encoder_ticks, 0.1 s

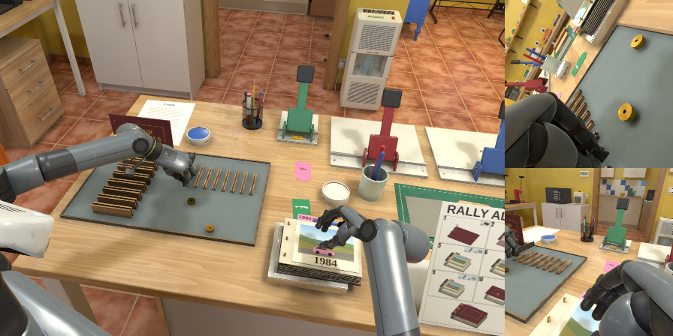R joints 37 62 -23 97 101 -60 9, 619 -195 149, -18 55 -82, 89 45 10, 35, tips 17 21 124, 26 73 124, 6 73 124, -13 40 67. L joints 48 68 -49 89 99 -45 -56, 678 281 54, 35 5 -94, -35 93 -8, 0, tips 16 -40 123, 24 -53 124, 6 -53 124, -13 -41 59. Torso joints 555. Base. Camera 12 -329 870, 66 37 -65, 50 -86 3
2467,2755,1783,3157,3202,1366,2147,35,17,21,124,26,73,124,6,73,124,-13,40,67,2597,2823,1494,3061,3177,1536,1416,0,16,-40,123,24,-53,124,6,-53,124,-13,-41,59,555,0,0,2048

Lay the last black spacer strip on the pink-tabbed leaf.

2477,2714,1805,3136,3233,1362,2042,36,17,21,124,26,73,124,6,73,124,-13,40,67,2608,2840,1515,3100,3187,1524,1452,0,21,-70,108,23,-36,116,6,-37,115,-13,-42,57,555,0,0,2048
